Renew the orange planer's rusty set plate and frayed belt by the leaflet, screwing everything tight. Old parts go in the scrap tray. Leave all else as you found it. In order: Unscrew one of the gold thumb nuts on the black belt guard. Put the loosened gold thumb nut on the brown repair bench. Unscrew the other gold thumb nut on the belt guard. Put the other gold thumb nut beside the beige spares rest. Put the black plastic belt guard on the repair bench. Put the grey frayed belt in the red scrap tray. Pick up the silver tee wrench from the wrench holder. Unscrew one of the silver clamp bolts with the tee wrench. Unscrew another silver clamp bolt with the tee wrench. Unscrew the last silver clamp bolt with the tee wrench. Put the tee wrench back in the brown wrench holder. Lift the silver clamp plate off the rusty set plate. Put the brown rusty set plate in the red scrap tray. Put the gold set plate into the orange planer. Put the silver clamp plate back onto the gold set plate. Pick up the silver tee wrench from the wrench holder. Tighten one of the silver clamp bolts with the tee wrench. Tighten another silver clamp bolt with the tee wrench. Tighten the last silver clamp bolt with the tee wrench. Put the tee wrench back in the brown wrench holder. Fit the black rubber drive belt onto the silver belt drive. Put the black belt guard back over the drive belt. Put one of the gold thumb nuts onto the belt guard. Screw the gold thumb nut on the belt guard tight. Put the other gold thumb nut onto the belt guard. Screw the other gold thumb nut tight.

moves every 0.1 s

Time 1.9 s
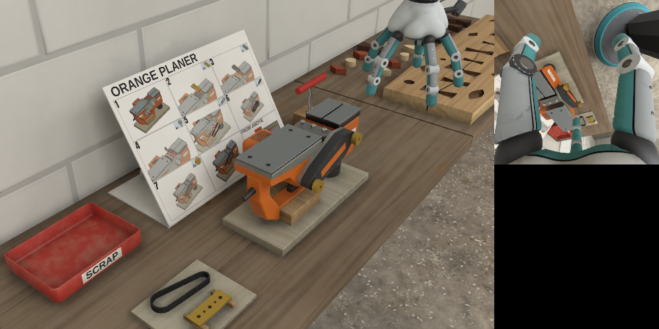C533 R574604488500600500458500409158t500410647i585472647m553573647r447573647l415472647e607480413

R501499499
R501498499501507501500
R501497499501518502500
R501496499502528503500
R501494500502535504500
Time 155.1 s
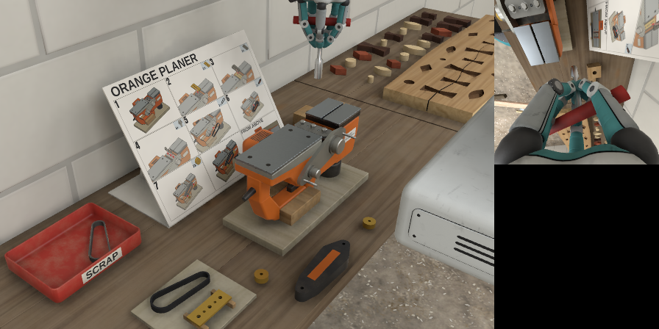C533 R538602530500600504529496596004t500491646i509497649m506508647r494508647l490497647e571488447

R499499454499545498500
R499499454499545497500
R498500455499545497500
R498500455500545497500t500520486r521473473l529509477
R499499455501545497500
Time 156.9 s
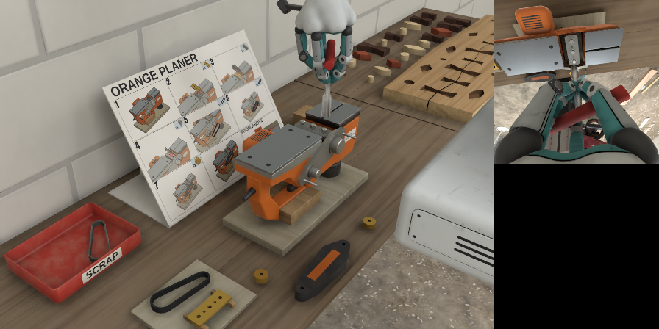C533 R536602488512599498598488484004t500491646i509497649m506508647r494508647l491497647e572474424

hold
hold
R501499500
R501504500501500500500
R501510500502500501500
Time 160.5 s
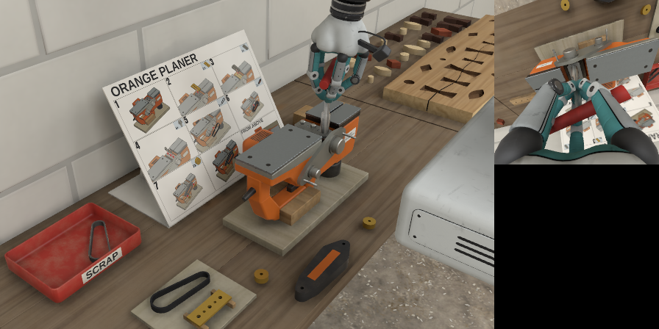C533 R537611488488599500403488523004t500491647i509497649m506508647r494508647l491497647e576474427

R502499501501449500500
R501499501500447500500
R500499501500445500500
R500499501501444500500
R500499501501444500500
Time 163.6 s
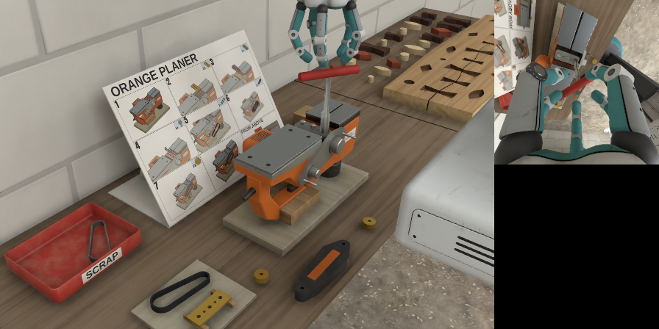C533 R536593491506599490531489406055t500465646i534489646m521528646r479529646l467489646e574474424

R501497499502535497500
R502499498504545496500
R502499498504551496500
R502499497504553496500
R502500498503554496500
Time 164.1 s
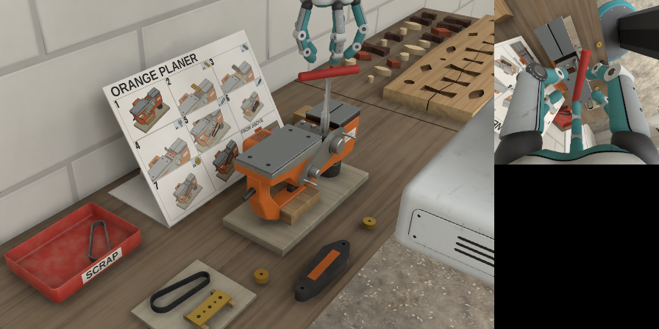C533 R536592491505600491448495414055t500464646i534489646m521529646r479529646l467489646e575473423

R502500498503554496500
R502500498503554496500
R502499497504553496500
R502499497504553497500
R502499498503554497500
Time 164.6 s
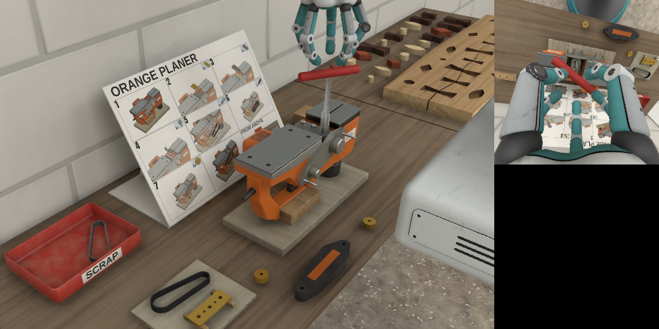C533 R536592490504600493400504497055t500464646i534489646m521529646r479529646l467489646e576472421

R502499498503554497500
R502500498503554498500
R502500498503554498500
R502499498502554498500
R502499498502554498500
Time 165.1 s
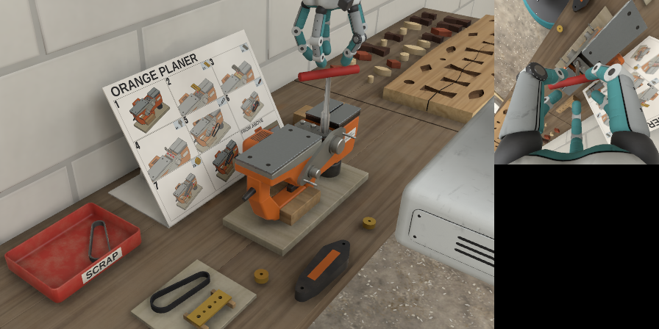C533 R537592489503600495444506582055t500464646i534489646m521529646r479529646l467489646e577471420

R502499498502554498500
R502499497502553498500
R502499497503553499500
R502500498503552499500
R502500498502552499500
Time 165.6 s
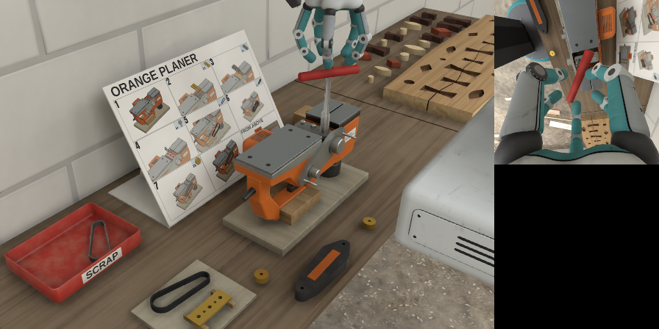C533 R537592488502600497538502593055t500464646i534489646m521529646r479529646l467489646e578471418

R502499498501553499500
R502499498501554500500
R502499498502554500500
R502499497502553499500
R502499497501552499500
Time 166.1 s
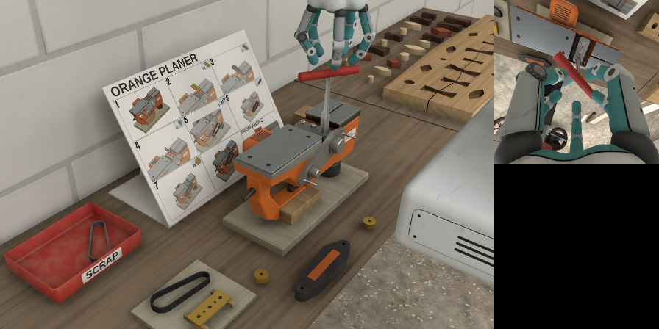C533 R538592487501600499598499520055t500464646i534489646m521529646r479529646l467489646e579470417

R502500498501553500500
R502500498501553501500
R501503498501544501500
R501510499501523500500
R501518499
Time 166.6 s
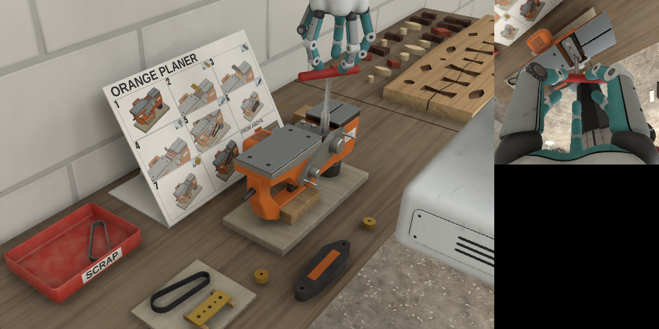C533 R538595486500600500583500444055t500464646i534489646m521529646r479529646l467489646e579470416

R501525500500500500500
R501523500
R501512500
hold
hold
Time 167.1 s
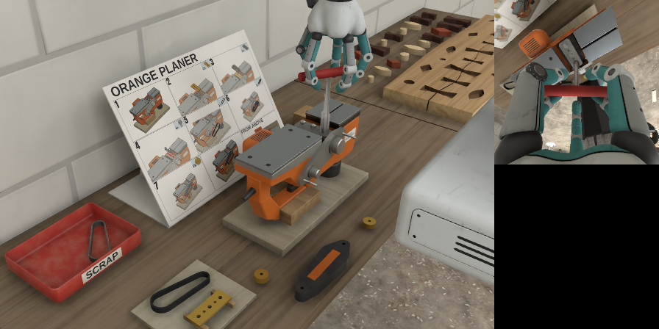C533 R538603487500600500583500444055t500464646i534489646m521529646r479529646l467489646e576472421

hold
R502499500500482500500
R504499501500463500500
R504499502500453500500
R504500502500450500500
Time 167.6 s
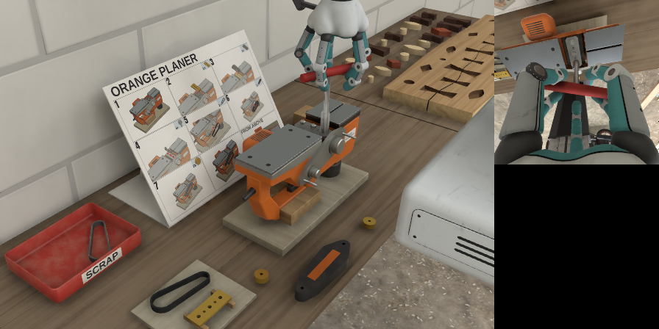C533 R539603487500600500599500485055t500464646i534489646m520529646r479529646l467489646e576472421

R503500503500449500500
R503499503500449501500
R502499503500448501500
R501499504500447500500
R500499504500446500500
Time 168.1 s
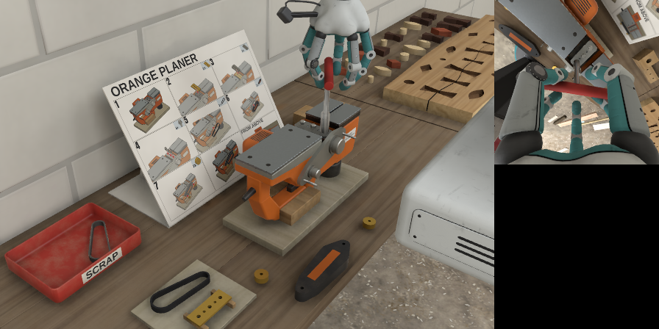C533 R539603489500600500569500572055t500464646i534489646m520529646r479529646l467489646e576473423

R499499503500446500500
R499499503500447500500
R498499502500447500500
R497499501500446501500
R497499501500446501500
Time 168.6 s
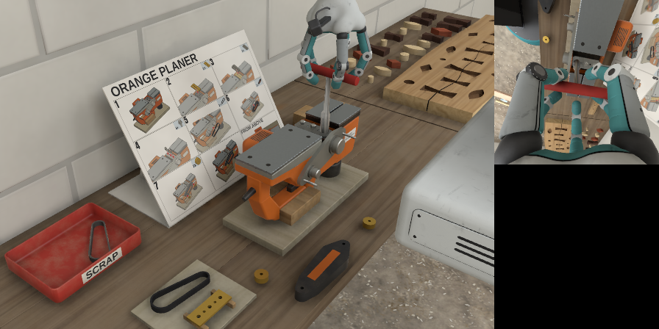C533 R538603491500600499477500597055t500464646i534489646m520529646r479529646l467489646e575473424

R497499500501446500500
R497499499501447500500
R497499498500447500500
R498500498500446500500
R498500497500446500500
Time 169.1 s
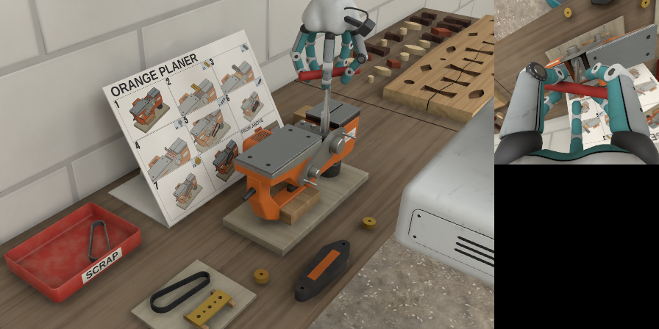C533 R536603490500600500406500534055t500464646i534489646m521529646r479529646l467489646e574473424

R499499496500447500500
R499499496500447500500
R500499496500446500500
R501499496500446500500
R502499495500446501500
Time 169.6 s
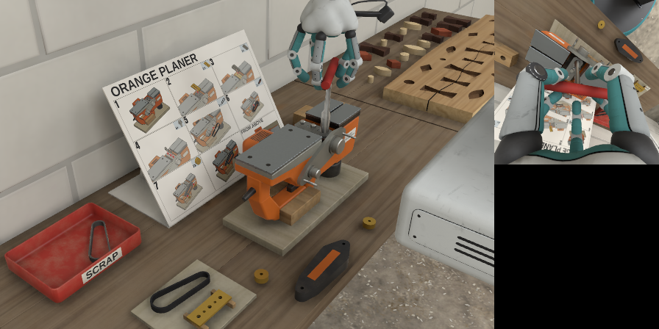C533 R535603489500600500420500440055t500464646i534489646m520529646r479529646l467489646e574473423

R502499495500446501500
R503499496500447500500
R503499497500447500500
R504499497500448500500
R504499497501452501500
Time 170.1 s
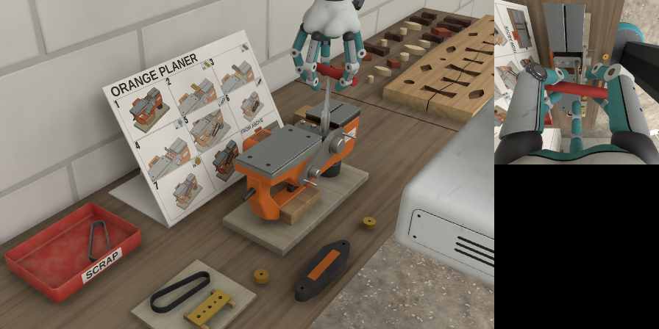C533 R536603487500600499496499400055t500464646i534489646m520529646r479529646l467489646e575472422

R504499498500466501500
R503499499500485500500
hold
hold
R501481500500500500500
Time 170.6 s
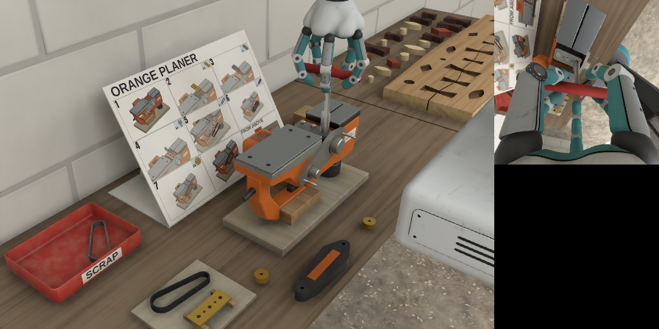C533 R536603486500600500536500407055t500464646i534489646m520529646r479529646l467489646e575472421

R501465500500501500500
R501470499500511500500
R501487499500523500500
R501497501500536500500
R501499502500547500500
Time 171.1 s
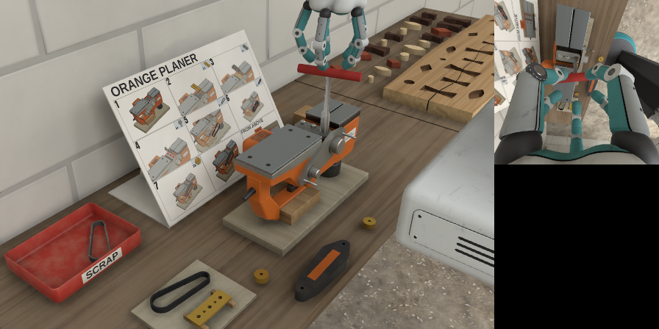C533 R537592486500600500505500400055t500464646i534489646m521529646r479529646l467489646e579470416

R502499502499553500500
R502499501500554500500
R502499501500553500500
R501499500500553500500
R501500501500553500500
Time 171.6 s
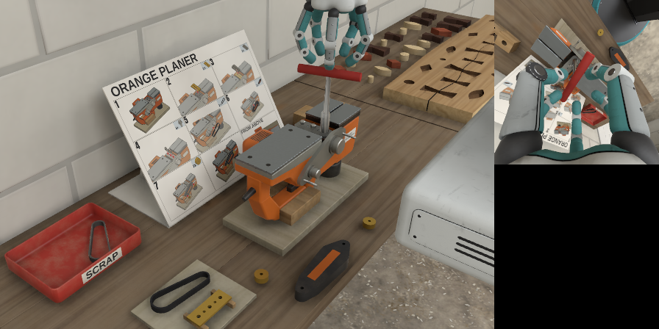C533 R537592487500600500420500440055t500464646i534489646m521529646r479529646l467489646e579470416

R502500501500553500500
R502499501500554500500
R502499501500554500500
R501499501500553500500
R502500501500553500500
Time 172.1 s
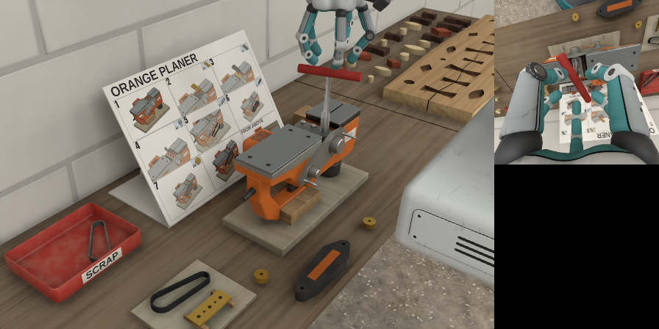C533 R537592488500600500403500525055t500464646i534489646m521529646r479529646l467489646e579470417

R502500501500553500500
R502499501500554501500
R501499501500554501500
R502499501500553500500
R502499501500553500500
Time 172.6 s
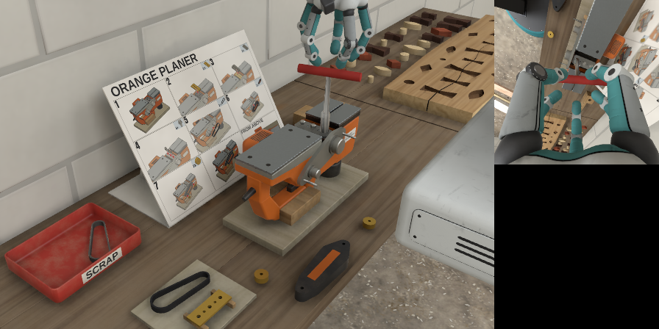C533 R537592489500600500477500597055t500464646i534489646m521529646r479529646l467489646e579470417

R502499500500553500500
R501499500500553500500
R501500501500554500500
R501500501500554500500
R502499501500553500500
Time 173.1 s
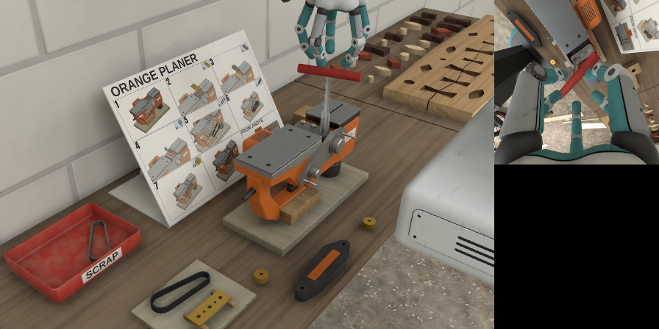C533 R538593489500600500569500572055t500464646i534489646m521529646r479529646l467489646e578470418

R502499501500553501500
R502499501500554501500
R501499501500554500500
R501499501500553500500
R501499501500553500500
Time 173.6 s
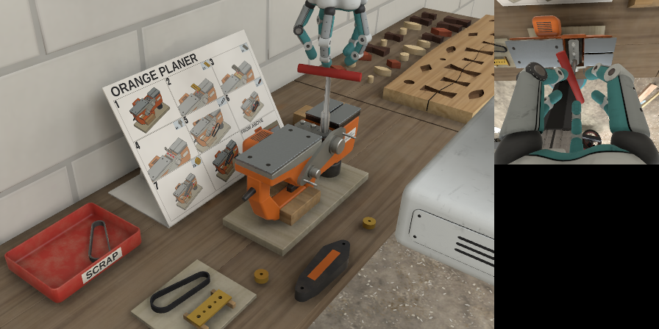C533 R538592490500600500600500492055t500464646i534489646m521529646r479529646l467489646e578471418

R502499501500553500500
R502503500500543500500
R502510500500523500500
R501518500
R501525500
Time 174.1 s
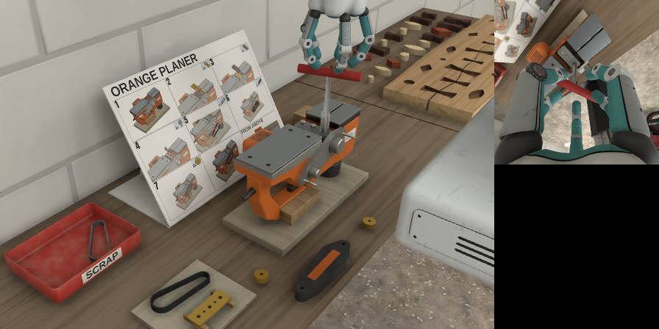C533 R538597491500600500571500430055t500464646i534489646m521529646r479529646l467489646e577472420

R500523499500491500500
R499512499500473500500
R498502500501458500500
R497499500501450500500
R497499499500446500500
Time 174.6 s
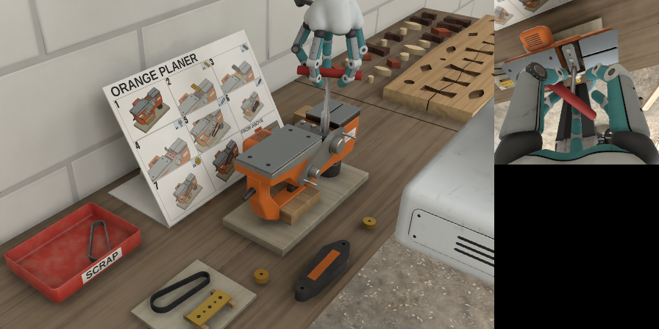C533 R537603491500600500597500476055t500464646i534489646m521529646r479529646l467489646e575473424

R497499498500445500500
R498499497500445501500
R498499497500445501500
R499499496500445500500
R500499496500445500500
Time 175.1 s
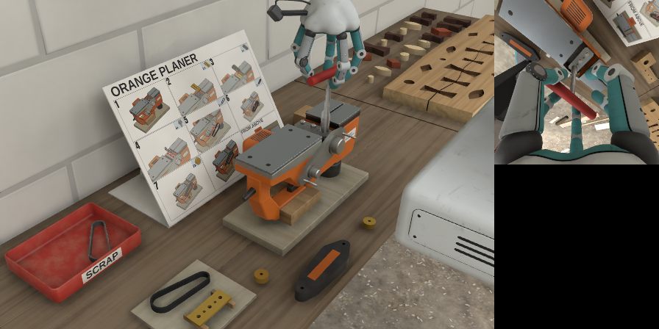C533 R535603490500600500571500570055t500464646i534489646m521529646r479529646l467489646e574473423

R500499495500445500500
R501499495500446500500
R502499496500447500500
R503499496500448500500
R503499496500448500500t500500501
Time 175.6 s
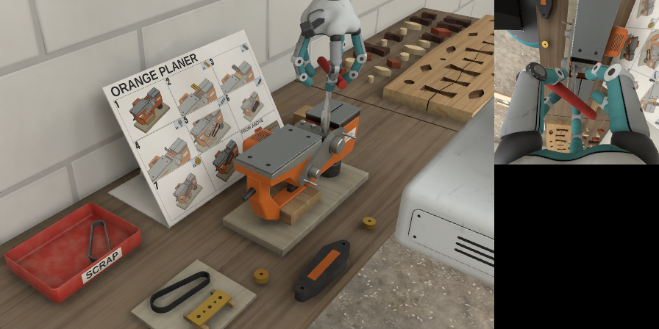C533 R535603488500600500480500598055t500464646i534489646m521529646r479529646l467489646e575473422

R504499497500447500500
R504499497500447500500
R505499498500448500500t500501500
R505499499500448500500
R505499500500448500500
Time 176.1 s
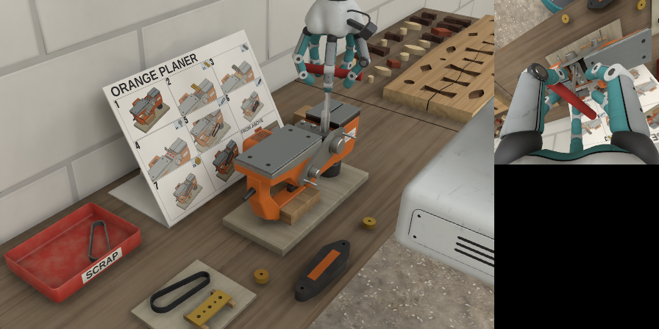C533 R537603486500600500408500539055t500465647i534489646m521529646r479529646l467489646e576472421

R505499500500447500500
R505499501500447500500
R505499502500448500500
R504500502500448500500
R503500502500447500500
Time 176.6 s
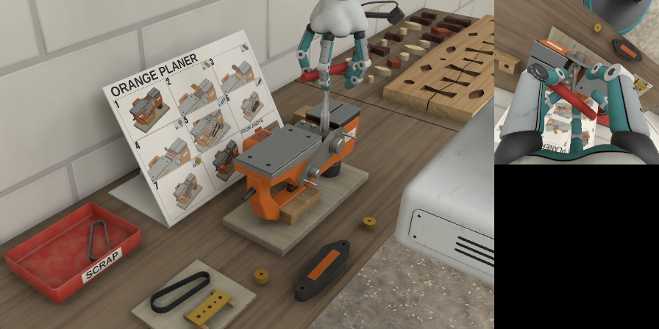C533 R539603487500600500416500446055t500465647i534489646m521529646r479529646l467489646e576472421

R503499503500447500500
R502499504500448501500
R501499504500448501500
R501499503501449500500
R500499503501451500500
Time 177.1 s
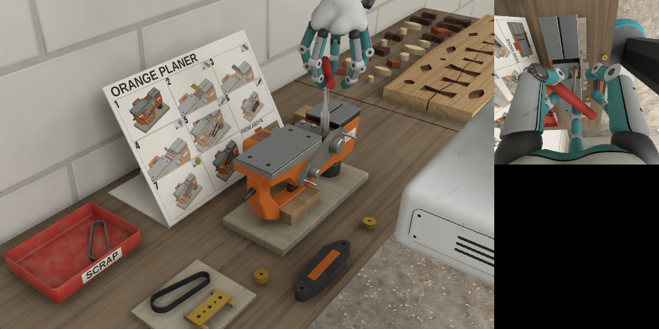C533 R539603489500600500497500400055t500465647i534489646m521529646r479529646l467489646e576473423

R500499502500461500500
R500499501500480500500
R501499500
hold
hold
hold
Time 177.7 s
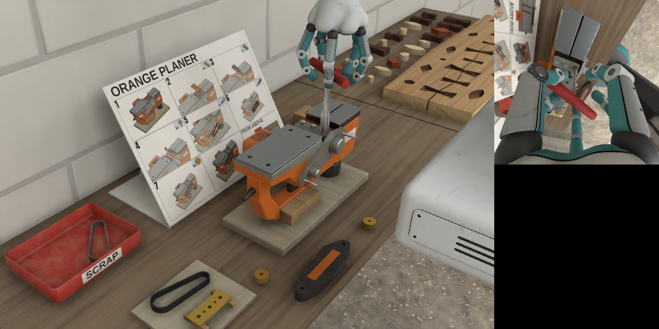C533 R539603490500600500532500405055t500465647i534489646m521529646r479529646l467489646e576473423

R501481499
R501465499500502500500
R501470499500511500500
R501487499500522500500
R500497500500536500500
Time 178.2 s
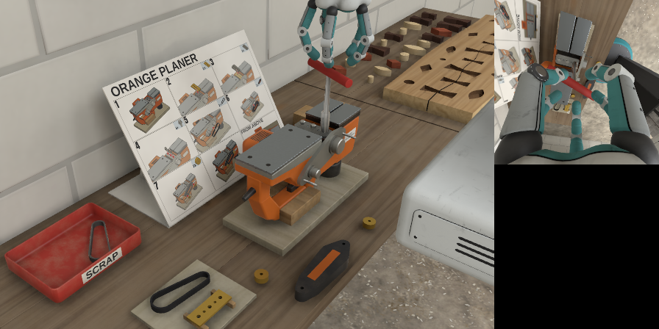C533 R539592490500600500521500402055t500465647i534489646m521529646r479529646l467489646e579470417

R499499499500547500500
R499499499499553500500
R500499499500554500500
R500500499500553500500
R500500498500553500500
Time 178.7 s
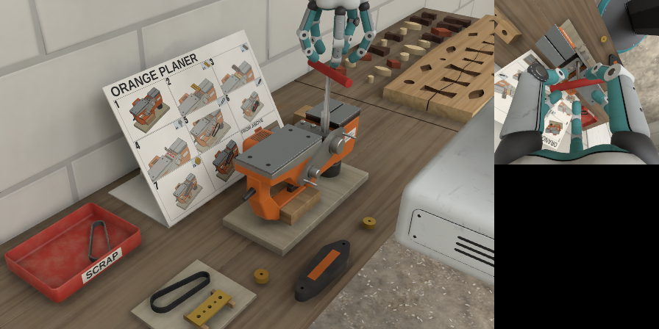C533 R538592490500600500430500429055t500465647i534489646m521529646r479529646l467489646e579470417

R500499499500554500500
R500499499500554500500
R500499499500553500500
R500499499500553500500
R500499499500553501500
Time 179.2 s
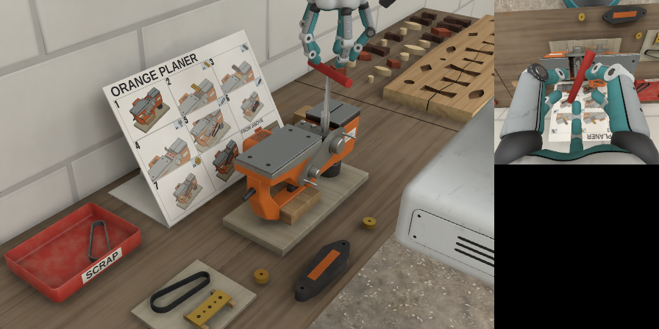C533 R538592489500600500402500520055t500465647i534489646m521529646r479529646l467489646e578470417

R500499499500553501500
R500500499500553500500
R500500499500554500500
R500499498500554500500
R500499498500553500500
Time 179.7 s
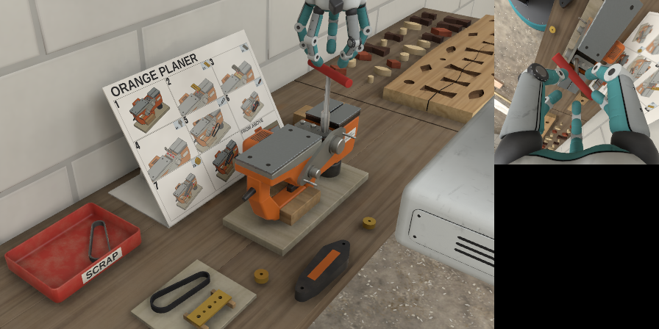C533 R537592489500600500454500589055t500465647i534489646m521529646r479529646l467489646e578470417

R500499499500553500500
R500500499500554500500
R500499499500554501500
R500499499500553501500
R500499499500553500500
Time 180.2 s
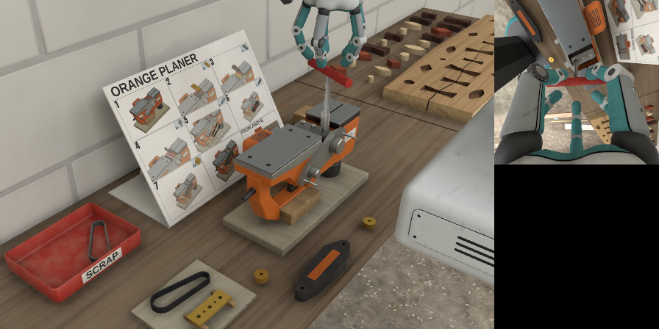C533 R536592488500600500557500582055t500465647i534489646m521529646r479529646l467489646e578470417

R500500499500553500500
R499499499500553500500
R500499498500554500500
R500499498500554500500
R500499499500553501500
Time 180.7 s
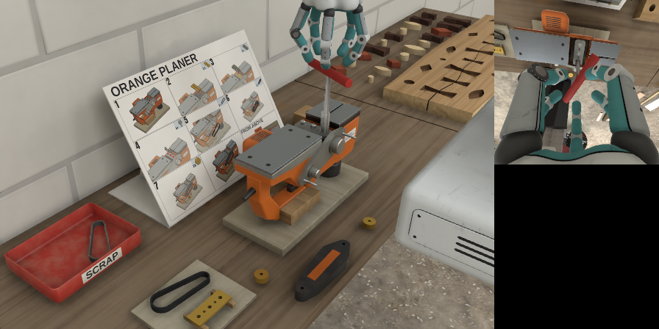C533 R536592488500600500600500497055t500465647i534489646m521529646r479529646l467489646e578470417

R500499499500553501500
R500499499500553500500
R500503499500544500500
R500510499500523500500
R501518499
